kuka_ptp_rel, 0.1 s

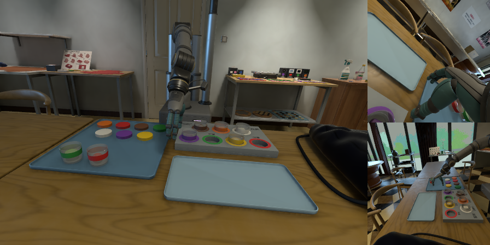R joints -6 25 1 93 -21 28 31, 593 46 87, 0 -1 -100, 99 -15 0, 72, tips 13 -3 105, 20 81 106, 6 82 105. Torso joints 396. Base. Camera 1076 102 299, -93 -6 -36, -9 100 4

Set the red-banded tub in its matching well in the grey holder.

PTP_REL {A1 3.51, A2 1.75, A3 1.10, A4 -2.57, A5 1.92, A6 0.24, A7 -3.74}
GRIP(72.2)
